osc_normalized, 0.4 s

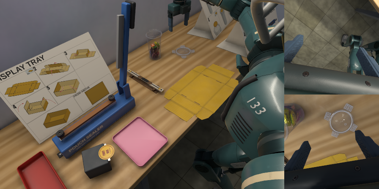R 391 -583 171, 0 0 -100, -65 -76 0, 92. L 348 423 169, 0 0 -100, 0 -100 0, 110. Base. Camera 244 371 630, 28 -65 -71, -95 -30 -9

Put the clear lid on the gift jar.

[-0.162, -0.080, -0.431, -0.007, -0.011, 0.181, -1.00, 0.000, 0.000, 0.000, 0.000, 0.000, 0.000, -1.00, 0.000, 0.000, 0.000]
